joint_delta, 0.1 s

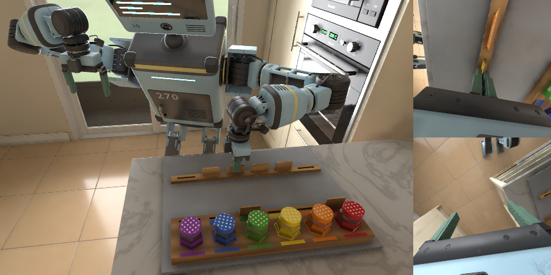R joints 156 53 -90 123 -55 102 -107, 360 -223 255, 0 0 -100, 0 100 0, 110. L joints 129 63 -98 127 93 -87 -8, 409 274 50, 0 0 -100, 95 31 0, 4. Torso joints 368. Base. Camera 1033 298 608, -80 -16 -58, -19 98 0

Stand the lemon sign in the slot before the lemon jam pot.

L509500509500513489500496 B500500500
